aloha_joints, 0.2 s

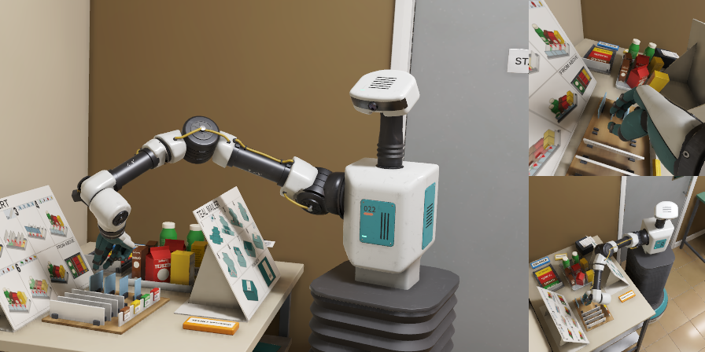R joints -36 124 67 -80 91 -11, 340 -637 971, 4 -42 -91, -99 -12 2, 15, tips 15 32 124, 24 62 126, 6 62 125, -10 41 66, -21 39 59. Torso joints 286. Base. Camera 1732 523 1470, -88 -45 -14, -46 89 5
[-0.635, 2.159, 1.174, -1.401, 1.595, -0.196, 0.15, 0.015, 0.032, 0.124, 0.024, 0.062, 0.126, 0.006, 0.062, 0.125, -0.010, 0.041, 0.066, -0.021, 0.039, 0.059, 0.286, 0.000, 0.000, 0.000]

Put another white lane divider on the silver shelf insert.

[-0.629, 2.155, 1.178, -1.407, 1.597, -0.194, 0.15, 0.015, 0.032, 0.124, 0.024, 0.062, 0.126, 0.006, 0.062, 0.125, -0.010, 0.040, 0.065, -0.021, 0.040, 0.060, 0.286, 0.000, 0.000, 0.058]
